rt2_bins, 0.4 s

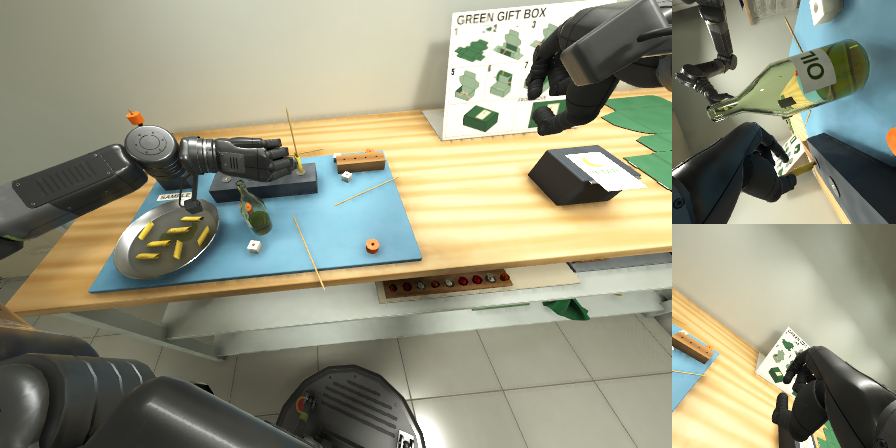R 494 -97 254, 46 4 -89, 85 29 45, 5, tips 17 32 106, 18 62 108, 6 43 74, -10 40 66, -22 39 59. L 493 282 105, 89 -25 -39, 25 97 -5, 9, tips 14 -30 125, 15 -63 125, 6 -44 73, -9 -41 65, -21 -39 59. Base. Head 20 43. Camera 151 30 397, 57 25 -79, 34 -94 -6

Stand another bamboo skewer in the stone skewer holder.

0 127 128 128 128 128 128 241 128 128 128 128 128 128 128 128 128 128 128 128 128 128 128 122 148 178 122 176 132 229 128 128 128 128 128 128 128 128 128 128 128 128 128 128 128 128 128 128 128 128
